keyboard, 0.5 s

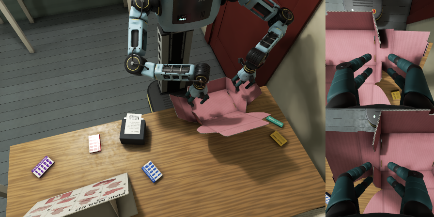R 175 1015 634, 1 100 0, 96 -1 30, 33, tips 19 -25 131, 19 25 131, -19 25 131, -19 -24 131. L 421 1014 727, 0 100 0, 95 1 30, 34, tips 19 25 131, 19 -25 131, -19 -25 131, -19 25 131. Base. Camera 1140, 0 87 50, 100 0 0

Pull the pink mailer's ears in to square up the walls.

R> a3 r1 s1 L> x1
